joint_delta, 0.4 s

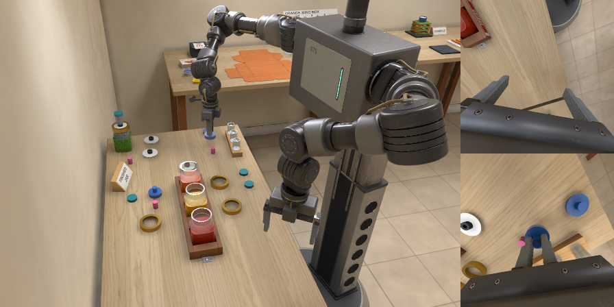R joints 81 76 -120 119 -55 -20 -13, 314 -468 942, 1 0 -100, -62 -78 -1, 17. L joints 112 44 -128 125 -63 1 -151, 429 310 1093, 0 0 -100, -68 73 0, 110. Torso joints 905. Base. Camera 889 883 1832, -37 -74 -57, -90 44 1

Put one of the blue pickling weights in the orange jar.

R559363550538386538583494 L501501500504500499503500 B500500500
